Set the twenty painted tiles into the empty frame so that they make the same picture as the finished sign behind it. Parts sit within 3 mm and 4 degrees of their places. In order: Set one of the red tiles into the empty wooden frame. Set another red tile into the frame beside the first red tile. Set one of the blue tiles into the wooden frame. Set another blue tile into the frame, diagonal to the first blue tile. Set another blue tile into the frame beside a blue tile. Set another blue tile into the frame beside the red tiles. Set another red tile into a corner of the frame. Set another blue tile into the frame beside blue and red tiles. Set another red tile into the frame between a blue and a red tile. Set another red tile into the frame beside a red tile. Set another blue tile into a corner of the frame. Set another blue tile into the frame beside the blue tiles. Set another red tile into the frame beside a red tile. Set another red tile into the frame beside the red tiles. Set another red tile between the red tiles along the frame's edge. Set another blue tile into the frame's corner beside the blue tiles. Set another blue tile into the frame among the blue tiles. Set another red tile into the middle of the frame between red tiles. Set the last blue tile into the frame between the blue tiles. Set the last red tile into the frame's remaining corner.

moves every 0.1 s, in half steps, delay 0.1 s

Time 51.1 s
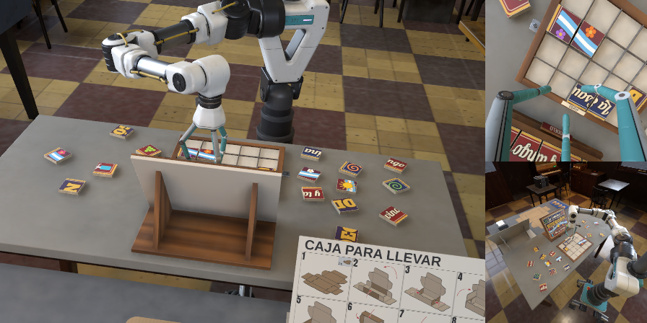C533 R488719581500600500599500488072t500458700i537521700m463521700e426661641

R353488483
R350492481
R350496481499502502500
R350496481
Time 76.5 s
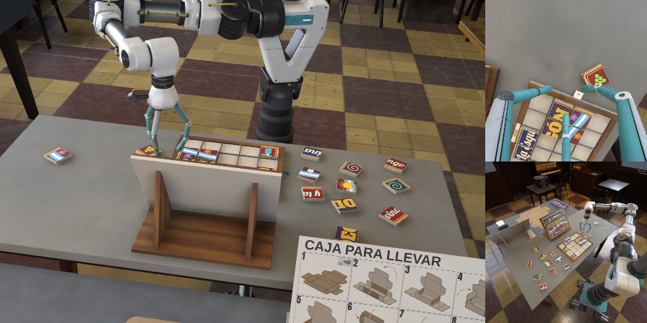C533 R455717602500600500527500596072t500458700i537521700m464521699e409640678

R341496513500520500500
R339496512500520500500
R339496512499520502500e501484539
R340500515499522502500e500494528
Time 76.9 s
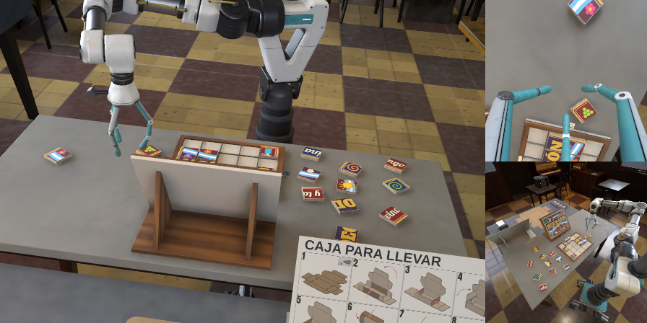C533 R428717604501600500539499592072t500458700i537521700m464521699e409634691

R340504515499522502500e500502516
R343512514499520502500e499508502
R351522512499520502500
R374528511499516502500
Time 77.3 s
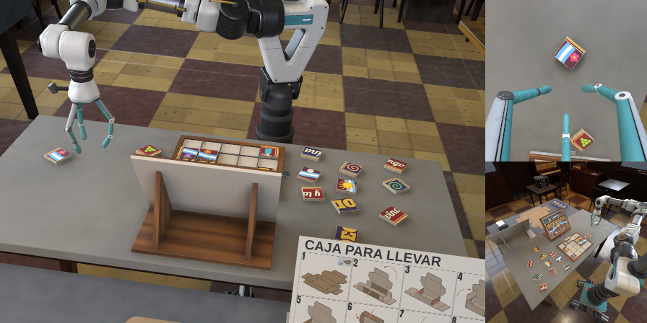C533 R401718606501600500550499587072t500458700i537521700m464521699e409633694

R403530509499512502500
R439522507501508503500
R468514505
hold
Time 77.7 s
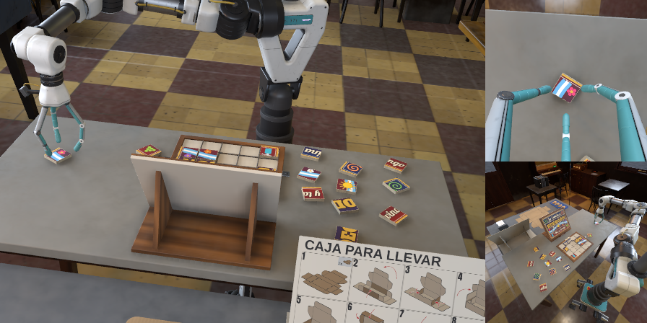C533 R383723607501600500557499583072t500458700i537521700m464521699e409634692

hold
hold
hold
R502500505499502502500
R499504506499504502500
